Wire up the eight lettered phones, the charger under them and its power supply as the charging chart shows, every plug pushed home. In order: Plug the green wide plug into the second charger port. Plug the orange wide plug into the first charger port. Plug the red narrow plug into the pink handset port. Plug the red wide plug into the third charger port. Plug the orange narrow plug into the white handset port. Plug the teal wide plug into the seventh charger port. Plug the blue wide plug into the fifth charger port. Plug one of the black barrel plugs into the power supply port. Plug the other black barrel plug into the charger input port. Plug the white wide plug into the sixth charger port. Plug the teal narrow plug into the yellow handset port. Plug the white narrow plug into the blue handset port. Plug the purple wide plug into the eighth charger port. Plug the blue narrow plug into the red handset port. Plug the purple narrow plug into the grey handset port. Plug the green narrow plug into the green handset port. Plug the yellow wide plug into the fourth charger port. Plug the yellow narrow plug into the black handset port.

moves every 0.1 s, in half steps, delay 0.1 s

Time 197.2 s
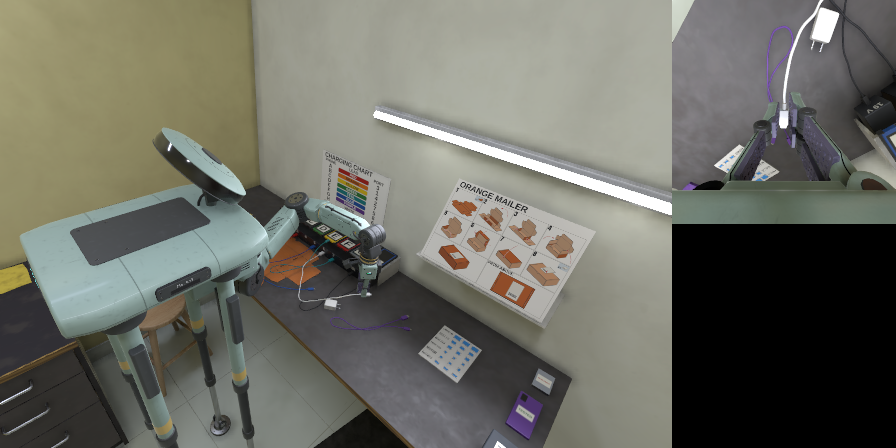C533 R540714481501600500487500599011e474669542

R437444551499448502500e418468519
R445478574499446502500e409486522
R455508594499444502500e404502523
R479532599499450502500
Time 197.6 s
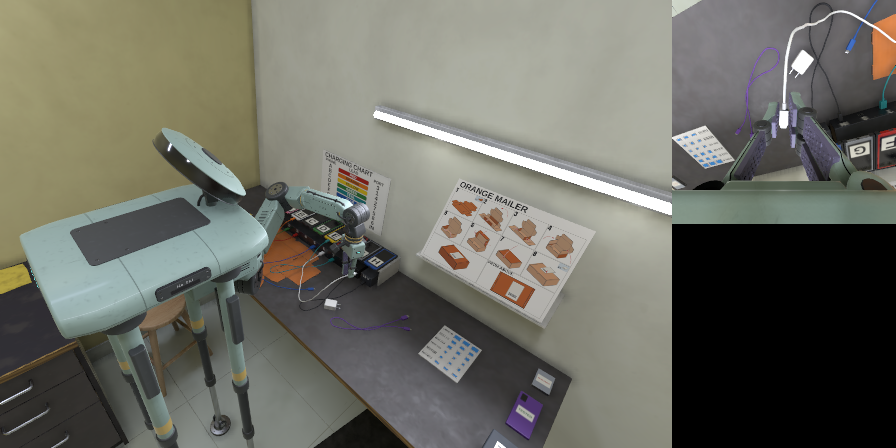C533 R528708496500600499449501586011e454665546

R505548591501460503500
R536562581502472501500
R559568573503484499500e521532508
R566566565503488499500e533530503
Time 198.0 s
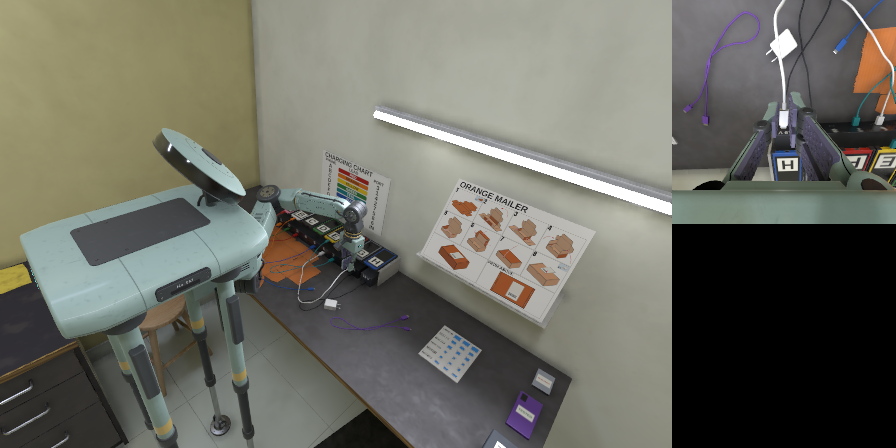C533 R534721514499600499431500572011e451672549

R560562558501490498500e533530502
R544554542501494498500e525526501
R527540525503496499500
R523526519
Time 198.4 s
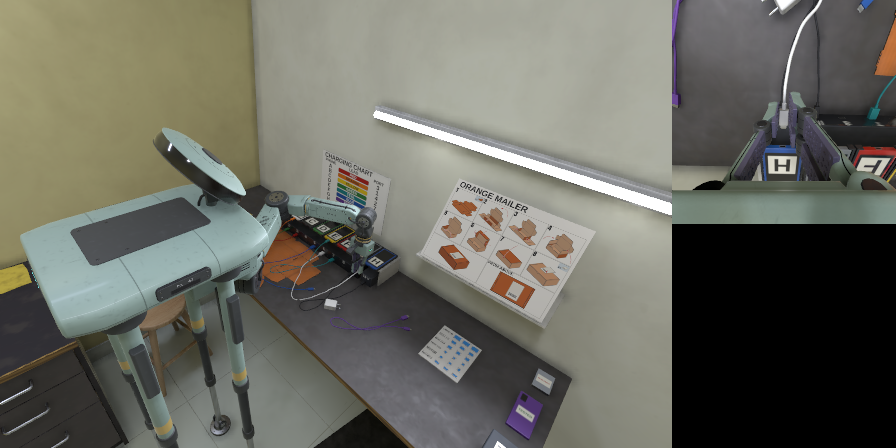C533 R543732524499600499427500568011e457677549

R524514522
R520506520
R514502514
R508500507
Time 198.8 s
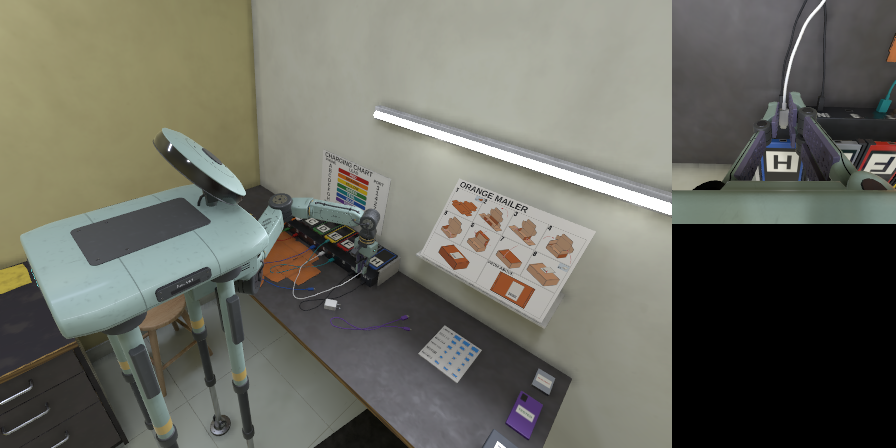C533 R548734528499600500427500568011e460679549

R504500506
hold
hold
hold
R506498507
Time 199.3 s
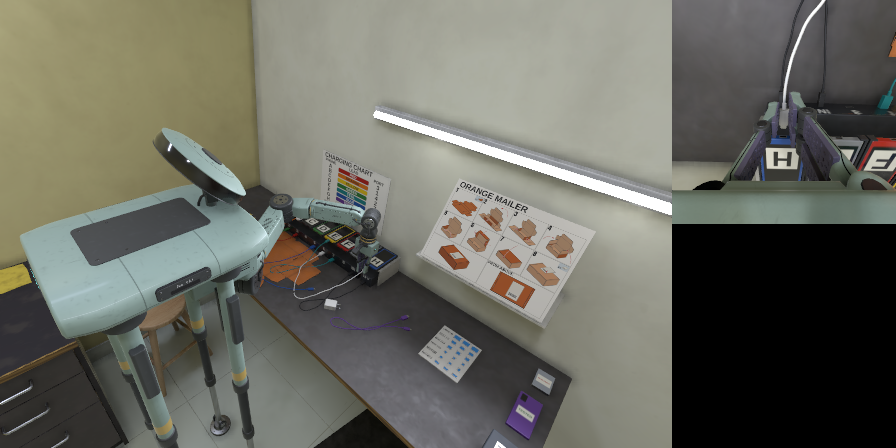C533 R548734529500600500427500568011e460679549

R512498513
R514500514
R512500513
R510500512501500498500
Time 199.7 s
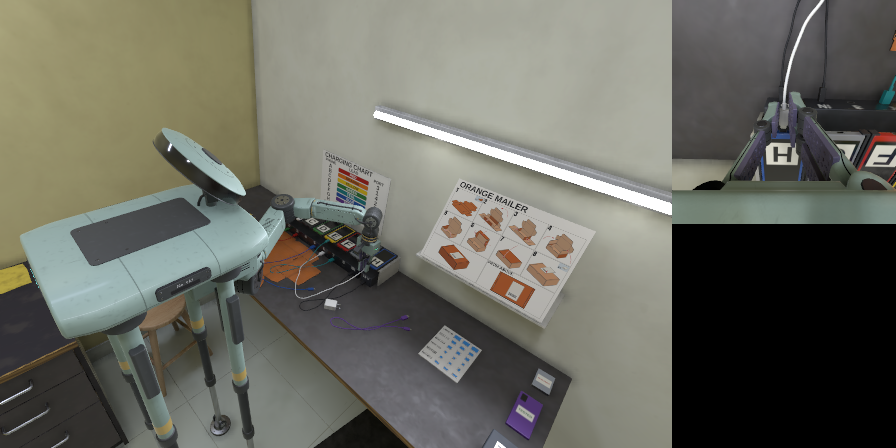C533 R550734531499600500427500568011e463680548

R509500510
R507500509
R506500507
hold
